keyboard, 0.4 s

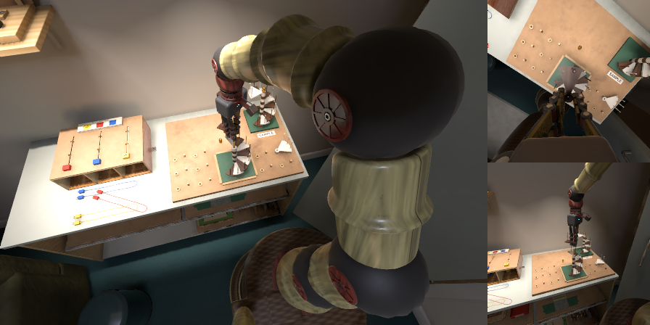R -35 610 481, 0 100 1, 62 -1 78, 17. Camera 876, 0 86 50, 100 0 0

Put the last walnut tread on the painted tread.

> a1 f20 x17
